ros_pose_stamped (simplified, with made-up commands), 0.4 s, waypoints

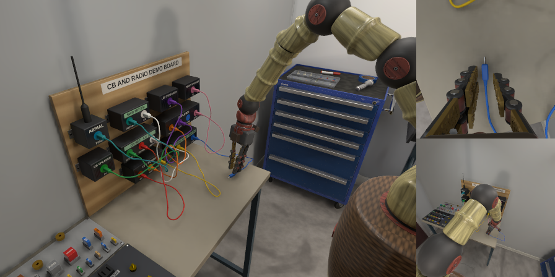R 641 -46 48, 4 19 -98, 99 -17 0, 23. Camera 138 736 743, 55 -66 -52, -77 -64 1
pose: {position: {x: 0.6408, y: -0.0462, z: 0.0476}, orientation: {x: -0.759, y: -0.643, z: -0.077, w: 0.063}}
gripper: {position: 0.0232}

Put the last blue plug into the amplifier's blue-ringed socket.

pose: {position: {x: 0.6406, y: -0.0476, z: 0.0229}, orientation: {x: -0.762, y: -0.640, z: -0.076, w: 0.063}}
